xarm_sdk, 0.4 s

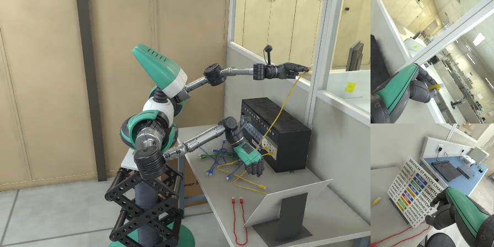R 488 -348 1048, 13 16 -98, 76 -65 -1, 14, tips 15 26 124, 15 68 126, 6 44 74, -10 40 66, -21 39 59. L 719 37 1363, 98 -20 -3, -20 -98 8, 0, tips 15 -37 124, 16 -60 125, 7 -45 63, -10 -43 56, -22 -42 50. Base. Camera 344 -1529 1776, -10 91 -41, 99 11 0
right.set_servo_cartesian([488.4, -347.8, 1047.9, -179.6, -11.8, 49.6])
right.set_gripper_position(126)
right.move_thumb(14.8, 26.3, 124.3)
right.move_index(15.2, 67.5, 125.8)
right.move_middle(6.4, 43.6, 74.2)
right.move_ring(-9.6, 40.2, 65.9)
right.move_little(-21.3, 39.2, 59.5)
left.set_servo_cartesian([719.1, 36.5, 1363.5, 107.1, -85.0, 61.2])
left.set_gripper_position(3)
left.move_thumb(14.8, -36.9, 123.7)
left.move_index(16.0, -59.8, 125.1)
left.move_middle(6.5, -44.7, 63.1)
left.move_ring(-10.1, -43.4, 55.7)
left.move_little(-22.0, -41.7, 50.5)
base.move(0.0, 0.0, 0.0)

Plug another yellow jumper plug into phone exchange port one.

right.set_servo_cartesian([488.3, -347.6, 1048.0, -179.6, -11.8, 49.6])
right.set_gripper_position(131)
right.move_thumb(14.7, 26.4, 124.6)
right.move_index(15.1, 67.4, 125.7)
right.move_middle(6.3, 43.5, 73.6)
right.move_ring(-9.6, 40.2, 66.0)
right.move_little(-21.0, 39.0, 59.6)
left.set_servo_cartesian([711.5, 39.2, 1357.3, 114.4, -84.6, 55.2])
left.set_gripper_position(0)
left.move_thumb(17.8, -58.8, 114.8)
left.move_index(19.5, -38.3, 115.2)
left.move_ring(-10.2, -43.7, 55.5)
left.move_little(-21.6, -41.8, 50.4)
base.move(-0.2, -0.2, 0.0)
